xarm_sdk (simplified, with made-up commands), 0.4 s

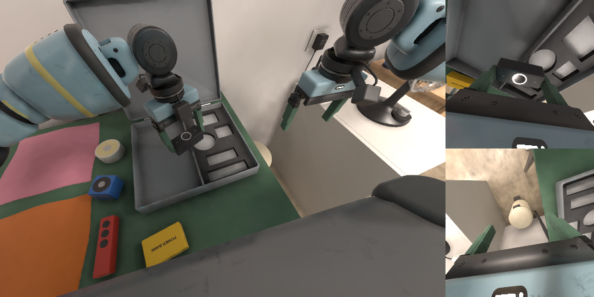R 431 -298 144, 0 0 -100, 0 100 0, 110. L 500 4 95, -16 -8 -98, 49 -87 -1, 89. Base. Camera 214 -19 418, 56 -15 -81, -27 -96 0
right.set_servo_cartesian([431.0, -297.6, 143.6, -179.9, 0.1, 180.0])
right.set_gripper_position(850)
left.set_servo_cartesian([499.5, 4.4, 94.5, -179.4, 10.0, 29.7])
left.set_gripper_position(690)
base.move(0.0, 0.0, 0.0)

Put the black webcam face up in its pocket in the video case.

right.set_servo_cartesian([430.9, -297.5, 143.7, -179.9, 0.1, 180.0])
left.set_servo_cartesian([472.7, -63.4, 91.1, -179.8, 11.6, 11.7])
left.set_gripper_position(641)
base.move(-0.2, 0.2, 0.0)
